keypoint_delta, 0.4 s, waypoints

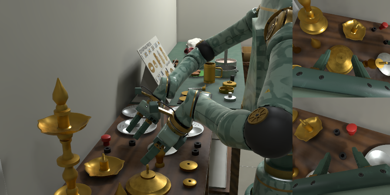R -68 543 1162, -64 71 -31, -43 1 90, 60. L -8 477 872, -61 77 20, 32 1 95, 60. Base. Camera 593, -1 33 94, 100 4 0

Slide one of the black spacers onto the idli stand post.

R496533498491500519509500478 L500500500 B500500500
